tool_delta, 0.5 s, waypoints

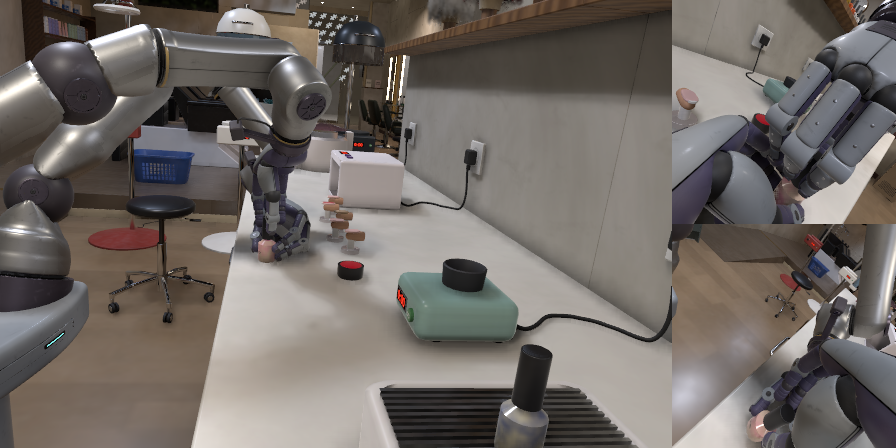R -99 233 854, 3 100 -3, -33 4 94, 34, tips 16 26 137, 25 76 138, 5 76 138, -14 77 134. L -95 281 859, -28 45 -85, -95 0 31, 24, tips 17 -30 136, 24 -69 138, 5 -71 137, -11 -28 71. Camera 303, 2 26 97, 100 -8 0

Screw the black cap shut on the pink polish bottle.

R500500500500500500489t501508499i500493499m500495500r501490500 L500500500500500500484t502472491i499517494m500511497r500500501
